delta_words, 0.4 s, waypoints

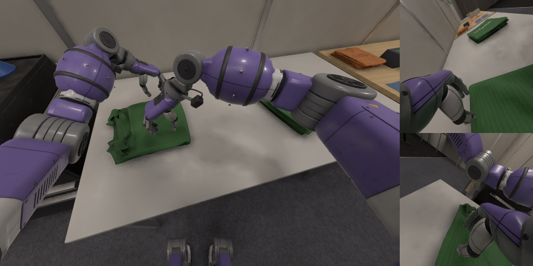R -120 356 273, 0 100 0, -98 0 -21, 42, tips 15 18 124, 21 75 125, 4 75 125, -12 76 122. L -190 356 480, 0 100 0, -83 0 -56, 42, tips 15 -18 125, 21 -75 125, 4 -76 126, -12 -76 122. Base. Head 0 54. Camera 1253, 0 81 59, 100 0 0

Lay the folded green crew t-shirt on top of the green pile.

R right 52 down 12 away 16 cw 1 close 1t500500500i500500500m500501500r500500500 L right 70 down 13 away 25 ccw 3t500500500i500500500m500500500r500500500 B500500500
